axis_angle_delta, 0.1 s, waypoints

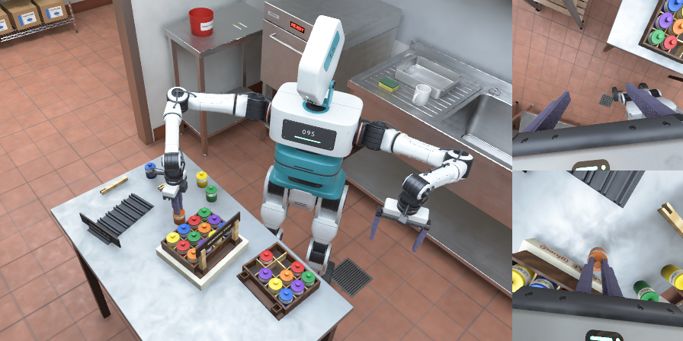R 430 -424 72, 0 0 -100, -100 -10 0, 17. L 432 378 249, 0 0 -100, -1 -100 0, 128. Base. Camera 1437 205 1406, -69 -22 -69, -33 94 4

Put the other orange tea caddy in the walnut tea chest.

right position: -0.3 0.4 7.8; rotation: 0.65 0.66 0.38 0.2; gripper: 0.0
left position: 0.0 0.1 0.0; rotation: 0.23 0.16 0.96 0.5
base: -0.1 0.0 0.0
